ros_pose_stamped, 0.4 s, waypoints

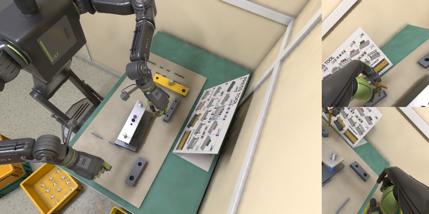R 480 -333 181, 0 0 -100, 98 20 0, 26, tips 16 19 107, 17 75 108, 6 44 74, -10 40 66, -21 39 59. L 573 -25 199, 0 0 -100, -100 10 0, 8, tips 14 -33 124, 24 -56 126, 7 -57 126, -10 -43 55, -22 -42 50. Base. Camera 719 -380 972, -16 44 -88, 89 46 7
right_pose: {position: {x: 0.4804, y: -0.3326, z: 0.1814}, orientation: {x: 0.631, y: 0.776, z: -0.001, w: 0.000}}
right_gripper: {position: 0.0259}
right_thumb: {thumb_x: 0.0159, thumb_y: 0.0186, thumb_z: 0.1065}
right_index: {index_x: 0.0165, index_y: 0.0755, index_z: 0.1076}
right_middle: {middle_x: 0.0062, middle_y: 0.0436, middle_z: 0.0740}
right_ring: {ring_x: -0.0099, ring_y: 0.0401, ring_z: 0.0659}
right_little: {little_x: -0.0212, little_y: 0.0390, little_z: 0.0593}
left_pose: {position: {x: 0.5734, y: -0.0250, z: 0.1992}, orientation: {x: -0.671, y: 0.741, z: 0.001, w: 0.000}}
left_gripper: {position: 0.0082}
left_thumb: {thumb_x: 0.0145, thumb_y: -0.0333, thumb_z: 0.1244}
left_index: {index_x: 0.0243, index_y: -0.0565, index_z: 0.1255}
left_middle: {middle_x: 0.0068, middle_y: -0.0567, middle_z: 0.1256}
left_ring: {ring_x: -0.0099, ring_y: -0.0428, ring_z: 0.0555}
left_little: {little_x: -0.0219, little_y: -0.0420, little_z: 0.0504}
base: {forward: 0.0000, left: 0.0000, turn_left: 0.000}

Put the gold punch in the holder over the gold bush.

right_pose: {position: {x: 0.4802, y: -0.3324, z: 0.1818}, orientation: {x: 0.630, y: 0.776, z: -0.002, w: 0.001}}
right_thumb: {thumb_x: 0.0159, thumb_y: 0.0187, thumb_z: 0.1065}
right_index: {index_x: 0.0163, index_y: 0.0757, index_z: 0.1075}
right_middle: {middle_x: 0.0062, middle_y: 0.0437, middle_z: 0.0741}
right_ring: {ring_x: -0.0099, ring_y: 0.0402, ring_z: 0.0651}
right_little: {little_x: -0.0207, little_y: 0.0390, little_z: 0.0586}
left_pose: {position: {x: 0.5282, y: -0.0843, z: 0.2015}, orientation: {x: -0.649, y: 0.761, z: 0.000, w: 0.005}}
left_gripper: {position: 0.0000}
left_thumb: {thumb_x: 0.0165, thumb_y: -0.0424, thumb_z: 0.1214}
left_index: {index_x: 0.0230, index_y: -0.0512, index_z: 0.1237}
left_middle: {middle_x: 0.0066, middle_y: -0.0531, middle_z: 0.1242}
left_ring: {ring_x: -0.0101, ring_y: -0.0426, ring_z: 0.0556}
left_little: {little_x: -0.0212, little_y: -0.0411, little_z: 0.0509}
